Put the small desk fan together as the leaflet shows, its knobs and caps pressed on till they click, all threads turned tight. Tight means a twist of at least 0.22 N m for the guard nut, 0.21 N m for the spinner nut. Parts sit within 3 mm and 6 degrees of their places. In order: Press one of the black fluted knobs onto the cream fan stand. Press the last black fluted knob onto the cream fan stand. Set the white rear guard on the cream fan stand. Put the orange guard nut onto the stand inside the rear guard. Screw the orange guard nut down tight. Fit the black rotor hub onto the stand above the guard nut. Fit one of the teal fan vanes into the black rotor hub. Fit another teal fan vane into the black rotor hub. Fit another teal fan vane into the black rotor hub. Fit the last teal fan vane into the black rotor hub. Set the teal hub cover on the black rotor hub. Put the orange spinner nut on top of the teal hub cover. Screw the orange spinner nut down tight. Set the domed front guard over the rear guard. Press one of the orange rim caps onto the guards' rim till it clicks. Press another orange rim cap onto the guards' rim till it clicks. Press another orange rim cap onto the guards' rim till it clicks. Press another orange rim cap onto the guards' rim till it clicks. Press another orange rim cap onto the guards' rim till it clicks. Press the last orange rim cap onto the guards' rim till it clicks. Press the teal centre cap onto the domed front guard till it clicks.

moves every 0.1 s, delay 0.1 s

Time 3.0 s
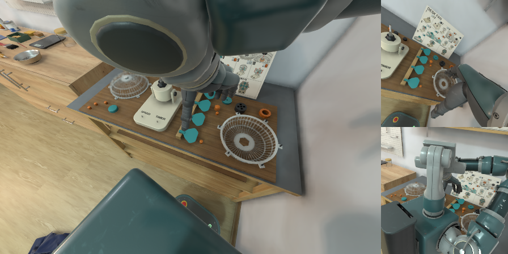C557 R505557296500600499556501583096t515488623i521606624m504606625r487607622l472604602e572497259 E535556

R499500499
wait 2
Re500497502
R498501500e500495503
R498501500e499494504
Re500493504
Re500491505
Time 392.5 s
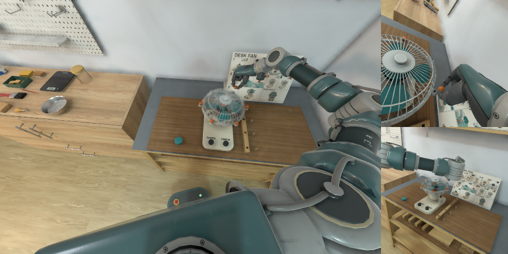C561 R560628383495600504419494559004t515532624i516557626m506545563r490543556l478542551e607569291 E486560

R500503498m500499502
R499502498r500499502l501499502
R499501498m500500502
hold
R499499499500499500500
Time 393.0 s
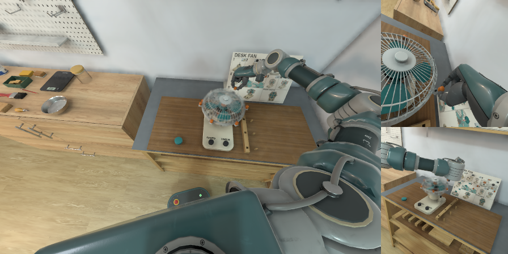C561 R560629383495600504419494559004t515532624i516557625m506544565r490542558l478541553e607569291 E486560

R499499499
hold
hold
R498504497
R498509496
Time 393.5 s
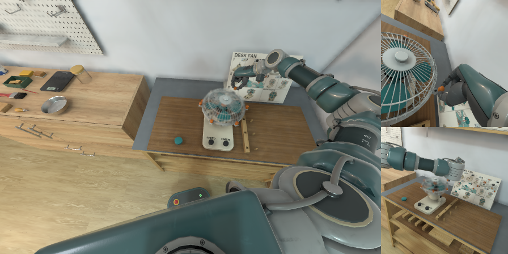C561 R560630383495600504419494558004t515532624i516557625m506544565r490542558l478541553e607569291 E486560

R498511497
R499509498
hold
hold
R499499499
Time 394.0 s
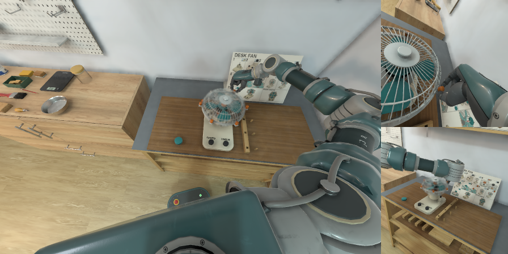C561 R560634382495600504419494558004t515532624i516557625m506544565r490542558l478541553e606571291 E486560

hold
hold
hold
Rt500503499i500497499
R499500499t499500500i500499500
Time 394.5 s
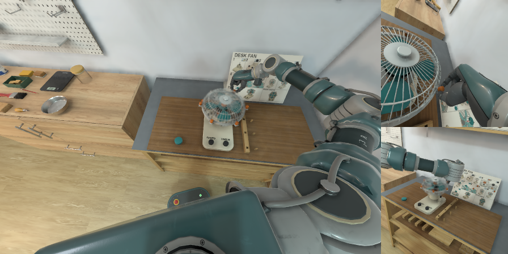C561 R560634383495600504419494558004t515532624i516557625m506544565r490542558l478541553e606571292 E486560

Rt500499500i500501500
Rt500498500i500502500
R499496498499500499500t501498500i500503500
R498492497t500497500i499503500
R498491497499500498500t500498500i499505500m500500501r500500501l500500501
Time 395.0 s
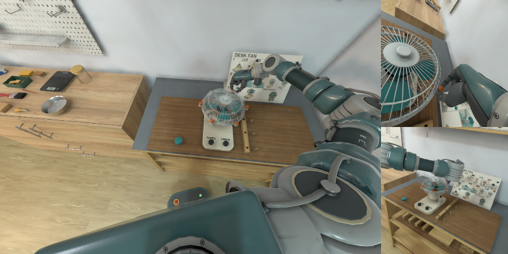C561 R559632382496600503419495558009t515528624i516560626m506545566r490542558l478541553e606570292 E486560

R499493497498500497500t499500500i499505500m500500502r500499504l501498503
R499494498498500497500t500501500r500499505
R498495498498500498500m500498505r500499505l501499503
Rr500499503l500500502
Rm500499504r500500502l500500502
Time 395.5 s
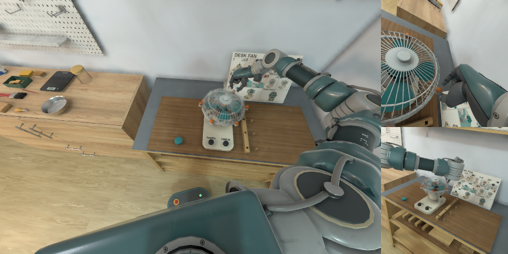C561 R560630382500600500419500558010t515529624i515565626m507543570r490540564l479539557e606569293 E486560

Rm500500502r500500502l500500502
Rm500500502
Rt500502501i500496500m500501503l500500502
Rt500504500i501494500
Rt500504500
Rt500505500i501494500
Rt500504500i501494500
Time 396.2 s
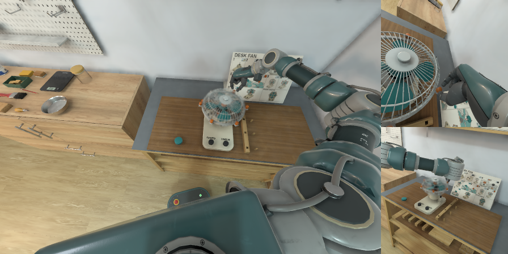C561 R560630382500600500419500558004t515532624i516560626m507544575r490540566l479539560e606569293 E486560

Rt500504500i500494500
Rt500505500i501494500
Rt500505500i501495499
Rt500505500
R499502499t500505500i500498500
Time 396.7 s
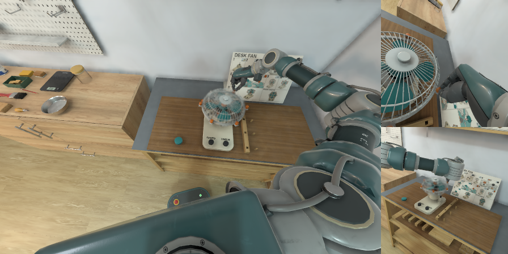C561 R560630382500600500419500558000t515539625i517552625m507544575r490540566l479539560e606569293 E486560

R499505499t500505498i500494498m500500499l500500499
R499507498m500500497r500500497l500500498
R499507498t501511496i502487496l501500497
R500507498t502517493i503482493m500500497r500500497
Rt501512496i502488496m500500497r500500497l501501497
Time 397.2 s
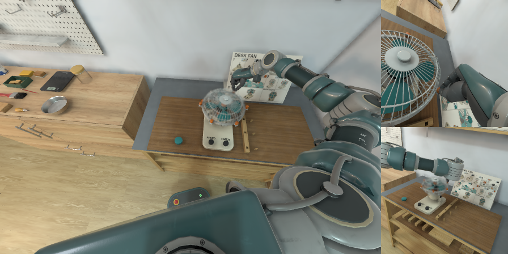C561 R559632383499600500419499558000t515540624i517550625m507544572r490540564l479539557e605570294 E486560

R500506498499500499500t501507498i501493498m500500497
Rt500506499i500496499l500501499e499498501
R500506497t501508498i501495498m499500500r500500501l500500501
Rt501512497i501491497r500501500
Rt501508497i501494498m499500500l501500500
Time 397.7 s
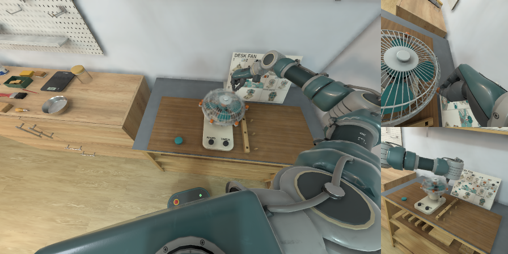C561 R559632383500600500419500558000t515540625i517550625m506544569r490540562l479540556e605569294 E486560

R500501497t501504498i500499499m500500501r500500501l500500501
R500497497t501495499i499508500m501500503r500500502l500500502
R500497498t500489500i498516501m501500505r500498503l500499503
Ri498513500m500500502r500499503
R499497498i499508500m500500502r500500502
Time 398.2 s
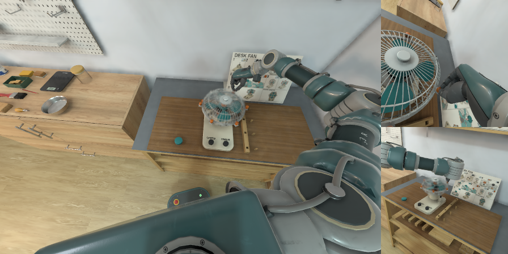C562 R560631382500600499419501558003t515534624i516560626m507544573r490540564l479539558e605569293 E486560

Rt500497500l500500501
R499500498501500501500r500500501
R500503499502500502500
R500504499503500503500
R500504499503500503500
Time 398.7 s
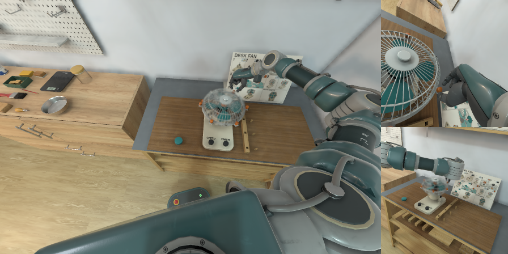C561 R560632382498600501419498558010t515529624i515564625m507544574r490540566l479539559e606569292 E486560

R499506498
R499507498500500501500
R499504499
R499501499
hold
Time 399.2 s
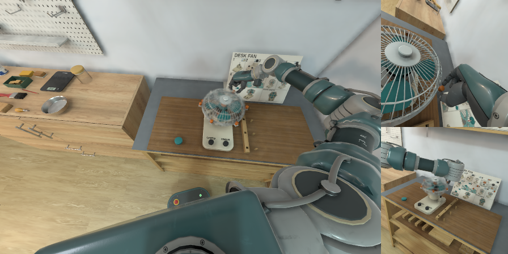C561 R560635382495600503419494558010t515529624i515564625m507544574r490540566l479539560e606571292 E486560

hold
Rt500505500i500495500
hold
hold
Rt500499500i501495500
Rt501500500i500498500
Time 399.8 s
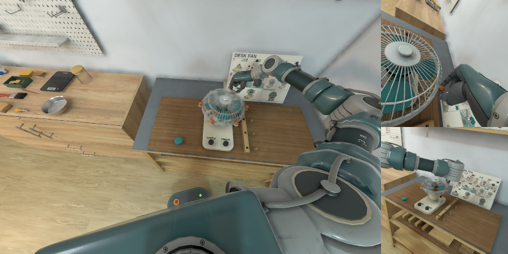C561 R560635382495600503419494558005t515532624i516560626m507544574r490540566l479539560e606571292 E486560

Rt501505499i501495499m500500499r500500499
Rt501508498i501493497m500500497r500500497l500500497
Rl501500497
R499498498t500508498i501493498m500500497r500500497
R499496498m500500497r500500497l501501498
R499495498i501492498m500500497l500500498
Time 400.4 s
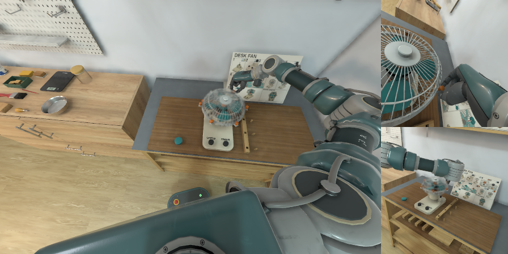C562 R560634382495600503419495558003t515534624i516559626m507544570r491540562l479540556e606571291 E486560

Rt501508498i502490497m500500497r500500497l500500498
Rt501510497i502489496m500500497r500500497l500500498
Rt501512496i502487495m500500497l500501498
Rt502513496i502486495m500500497r499501498l500501498
Rt502515495i503485494m500500497r499501498l500501498
Ri503484494m500500497
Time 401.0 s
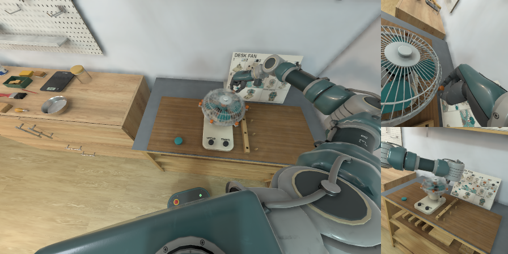C562 R560634382495600503419495558002t515534624i516558625m507544565r490540558l479540553e606570291 E486560

Rt502515495m500501498r500501499l500501499
Rl500501499
Rt501508498i501492497
Rt501500500i501500500m500499501r500499500l500499500
Rt500499500i500501500
Rt500499500i500501500
Rt500498500i500501500
